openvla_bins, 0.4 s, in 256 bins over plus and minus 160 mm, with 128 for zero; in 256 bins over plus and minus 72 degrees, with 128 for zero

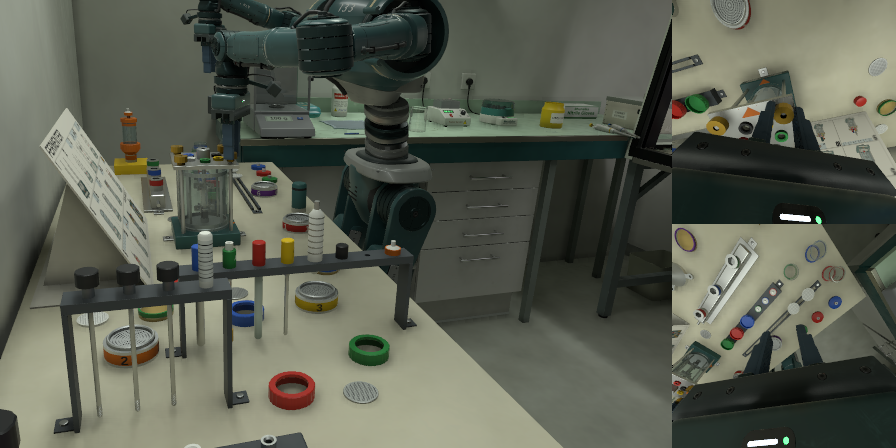R -363 -451 1659, -5 95 32, 23 -30 93, 34. L -216 -149 1185, -6 95 32, -14 31 -94, 25. Base. Camera 449, 5 -95 -32

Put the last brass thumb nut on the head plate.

128 128 128 128 128 128 79 128 129 127 124 201 153 0 128 128 128
